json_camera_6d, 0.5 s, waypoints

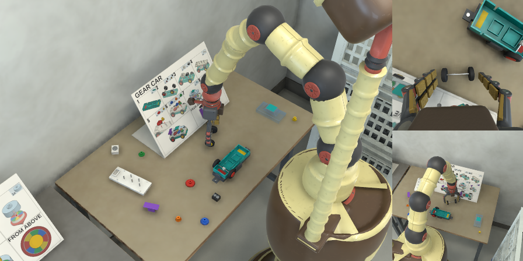R 62 9 1859, 2 66 75, -19 74 -65, 110. Base. Camera 1446, -1 -66 -75
{"arm": {"position": [0.062, 0.009, 1.859], "rotation": [0.981, 0.132, -0.140, -0.192, 0.738, -0.647], "gripper": 0.110}, "base": [0.000, 0.000, 0.000]}

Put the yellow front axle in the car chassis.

{"arm": {"position": [0.062, 0.018, 1.869], "rotation": [0.981, 0.134, -0.139, -0.192, 0.739, -0.646], "gripper": 0.110}, "base": [0.000, 0.000, 0.000]}
